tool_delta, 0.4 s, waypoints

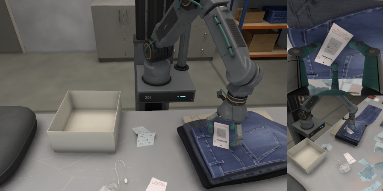R 295 565 549, 0 100 0, 96 0 -29, 84, tips 0 -50 147, 43 25 147, -43 25 147. Camera 664, 0 58 81, 100 0 0

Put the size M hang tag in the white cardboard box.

R500500502500500500472t500513500i490494500m510494500
